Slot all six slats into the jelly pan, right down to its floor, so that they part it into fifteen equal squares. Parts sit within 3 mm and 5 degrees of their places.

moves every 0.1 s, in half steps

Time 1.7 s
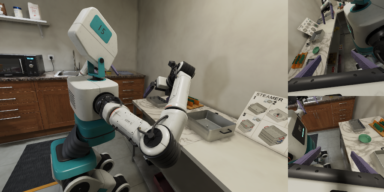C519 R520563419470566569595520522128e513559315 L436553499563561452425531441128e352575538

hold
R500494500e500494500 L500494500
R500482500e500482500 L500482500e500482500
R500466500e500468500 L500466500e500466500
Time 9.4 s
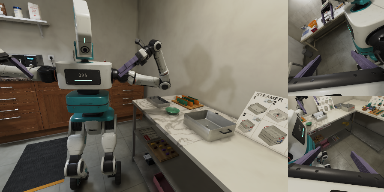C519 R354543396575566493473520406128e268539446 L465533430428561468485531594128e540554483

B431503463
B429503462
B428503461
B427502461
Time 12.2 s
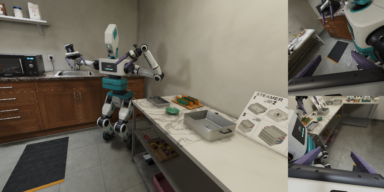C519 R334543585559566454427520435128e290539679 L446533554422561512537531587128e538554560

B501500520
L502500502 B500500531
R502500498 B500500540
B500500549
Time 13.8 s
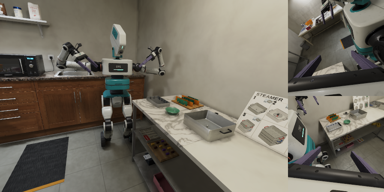C519 R391543539575566507492520402128e293539579 L493533593435561455467531589128e557555657

B500500549
B500500540
B500500531
L500500498 B500500520
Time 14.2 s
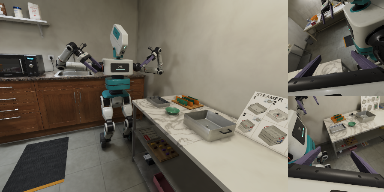C519 R402543536573566516503520402128e301539563 L498533602440561448457531585128e552555675

R498500500 B500500510
hold
hold
hold
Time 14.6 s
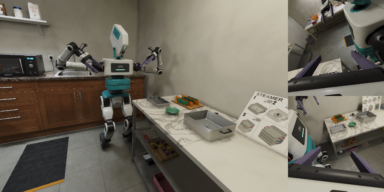C519 R403543536573566516503520402128e302539562 L498533602441561447456531585128e552555677

hold
L517510490500492502460
L536520481500484504460
L556530471500478504460
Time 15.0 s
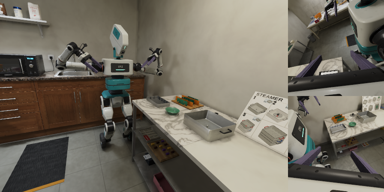C519 R403543536573566516503520402128e302539562 L503536600444560443449530581111e552559676

L569538464503472506460
L581542459503466506460
L587546456503462506460
L588548454503462506460
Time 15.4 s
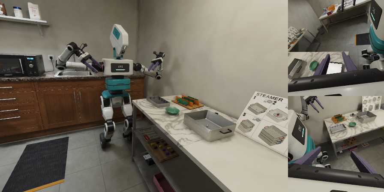C519 R403543536573566516504520402128e302539562 L521545590457558431429525566041e549571673

L590550454503462506464
L593548456503462508500
L593548456503462508500
L593548456503460506500e487516511
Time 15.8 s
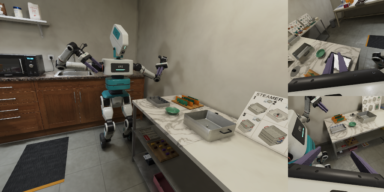C519 R403543536573566516503520402128e302539562 L541556581474557423412519544016e545579673

L591548458503460506500
L591548458503462506500
L593548458503462506500
L593548458503460506500
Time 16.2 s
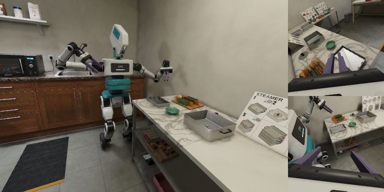C519 R403543536573566516503520402128e302539562 L561567572493559419402513518016e544580675

L593548460501460506500
L593548460501462506500
L593548460503462506500
L593546460503460506500
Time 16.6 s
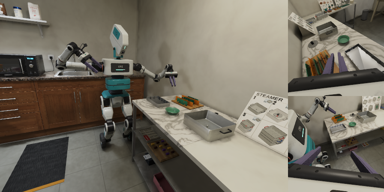C519 R403543536573566516503520402128e302539562 L581578563513561422401507490016e545579673

L591546460501460506500e514494471
L591548462501462506500e510504459
L587550462501462506500
L575554467501464506500
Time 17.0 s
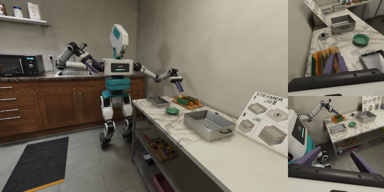C519 R403543536573566516503520402128e302539562 L600590555530563428407502463016e548579665

L562556477500468504500
L541550486500476502500
L521538492500482502500
L510520497
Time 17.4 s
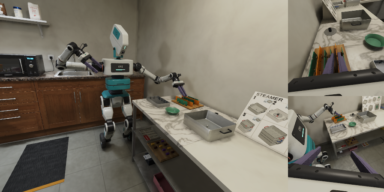C519 R403543536573566516503520402128e302539562 L607600552539564435414500448016e547582658

L502506500500496500500
hold
hold
L498506496
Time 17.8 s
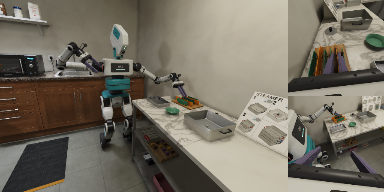C519 R403543536573566516504520402128e302539562 L607600552540564435415500448016e547583658

L497512494
L498516496
L498520500
L500524500
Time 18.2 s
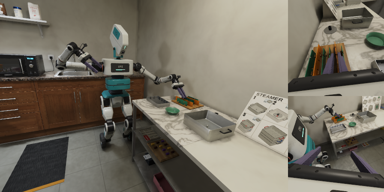C519 R403543536573566516504520402128e302539562 L607604551540564435415500448016e546584658

L500526500
L500526500
L500520500
L500512500
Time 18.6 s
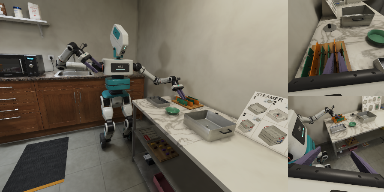C519 R403543536573566516504520402128e302539562 L607609551540564435415500448016e545586658

hold
hold
L500500500500500500484
hold
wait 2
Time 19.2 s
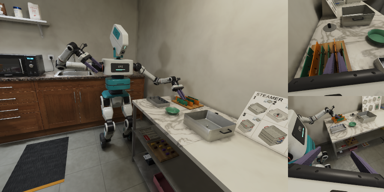C519 R403543536573566516504520402128e302539562 L607609551540564435415500448003e545586658

hold
hold
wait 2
L500478500
L500454500
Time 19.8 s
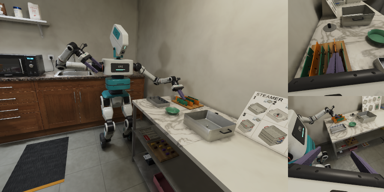C519 R403543536573566516504520402128e302539562 L607607551540564435415500448002e545586658

L494432501
L482424500500502500500
L448442503500504500500e505490506
L412468504500504500500
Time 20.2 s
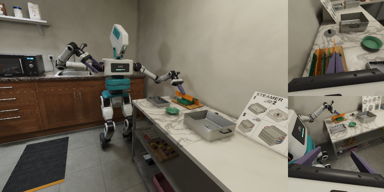C519 R403543536573566516504520402128e302539562 L604594551540564435414500448002e547581658

L394492503500504500500
L392502503
L390508504500506502500
L390508504502506502500
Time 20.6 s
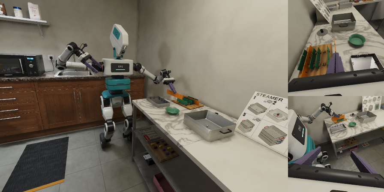C519 R403543536573566516504520402128e302539562 L578592553538564433413501451002e545584664

L390508506502506502500
L390510506500506502500
L400516503
L414520501500504500500
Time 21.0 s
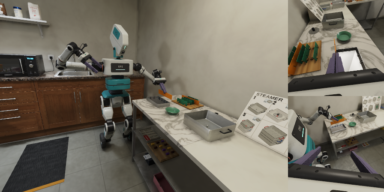C519 R403543536573566516504520402128e302539562 L555594554535564432411500454002e542588664

L438526501
L462528501
L484518501500502502500
hold
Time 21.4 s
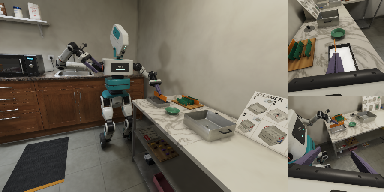C519 R403543536573566516504520402128e302539562 L545599554535564432411500455002e539592664

hold
hold
L502508500
L502518500
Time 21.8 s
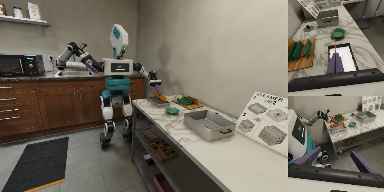C519 R403543536573566516504520402128e302539562 L546600554534565432410500456002e539592664

L500524500
L500524500
L500522500
L498524500
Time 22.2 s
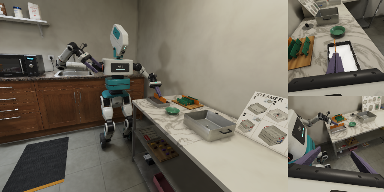C519 R403543536573566516504520402128e302539562 L546605554534565432410500456002e537593667

L500524500
L500522500
L500518500
L500514500
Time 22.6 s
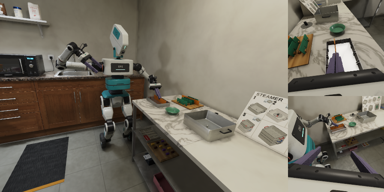C519 R403543536573566516504520402128e302539562 L546610554534565432410500456002e535595669

hold
hold
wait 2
L500504500502500500514
hold
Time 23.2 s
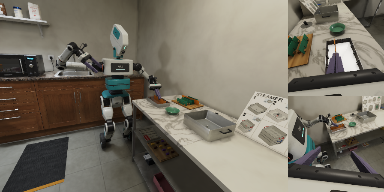C519 R403543536573566516504520402128e302539562 L546611554534564432410501456002e535595669

hold
hold
hold
L500498500
hold
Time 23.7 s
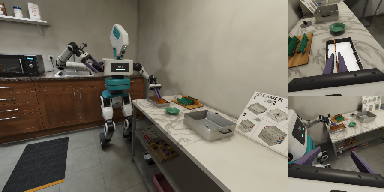C519 R403543536573566516503520402128e302539562 L546611554534565432410501456016e535595669

hold
L500478500
L504458500
L526450496
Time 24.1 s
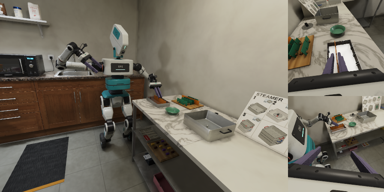C519 R403543536573566516504520402128e302539562 L546605554534565432410500456016e537594667

L553454491500496500500
L579468489
L597484486500496502500
L603494485500494502500
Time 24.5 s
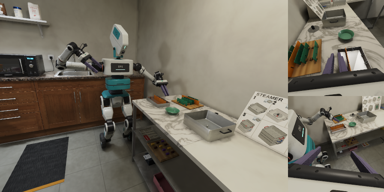C519 R403543536573566516504520402128e302539562 L565599551535566433412500453016e542588664

L605500485500494500500
L605500485500496498500
L603500485500496498500
L595502486500494500500
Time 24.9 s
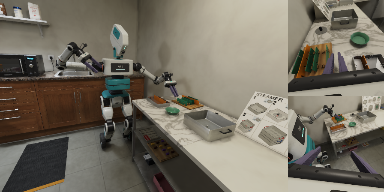C519 R403543536573566516503520402128e302539562 L587599548538566435413500450016e545585660

L583502487
L565502488500496498500
L545500492
L524500496
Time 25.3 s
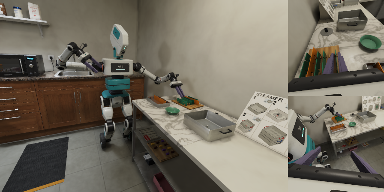C519 R403543536573566516503520402128e302539562 L600599546539566436415500448016e547583654

hold
hold
hold
L500516500e494512499
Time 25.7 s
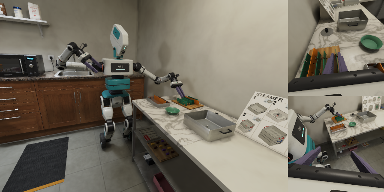C519 R403543536573566516504520402128e302539562 L601600545540565436415500448016e547583653

L500532500
L500536500
L500530500
L500526500
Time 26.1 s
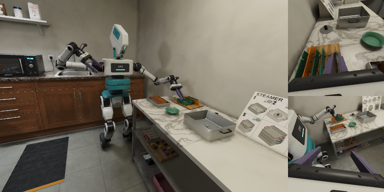C519 R403543536573566516504520402128e302539562 L601607545539566436415500448016e545586654

L500522502
L500512500
hold
hold
L500500502502500500484
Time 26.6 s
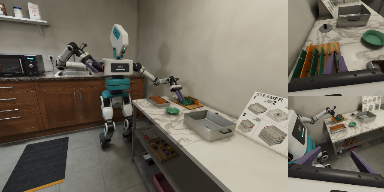C519 R403543536573566516504520402128e302539562 L601609545540565436415500448016e545587655

hold
hold
hold
hold
hold
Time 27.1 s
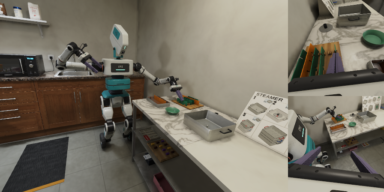C519 R403543536573566516504520402128e302539562 L601609546540566436415501448001e545587654

L500478500
L500456500
L498436498500504500500
L492432499500510502500
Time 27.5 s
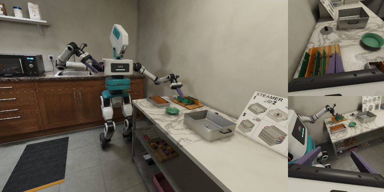C519 R403543536573566516504520402128e302539562 L600601546539566436414501449001e547583653

L476446504500522502500
L457466510500532500500
L447484513498538500500
L443494513500540500500
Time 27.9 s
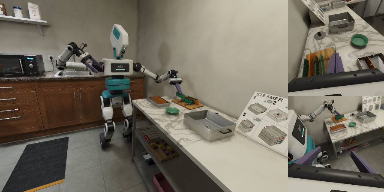C519 R403543536573566516504520402128e302539562 L592592547524566429405500468001e549579658

L441500513500538500500e496500522
L441502513500538502500
L441504515500538502500
L441504517500538500500
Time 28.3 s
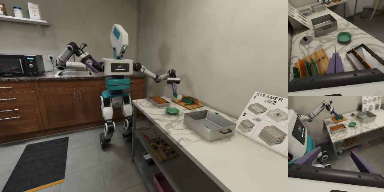C519 R403543536573566516504520402128e302539562 L581592550505566425400500493001e548579663

L441504517500538500500
L441506517500538502500
L441506517500538502500
L441506517502540500500
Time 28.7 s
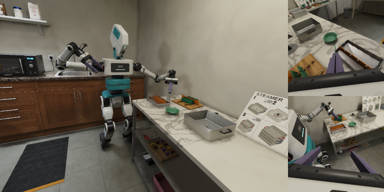C519 R403543536573566516504520402128e302539562 L568593554484566426402500522001e547579665

L441504519502540500500
L441504519500538502500
L442504521500538502500e499510486
L442504521500538500500
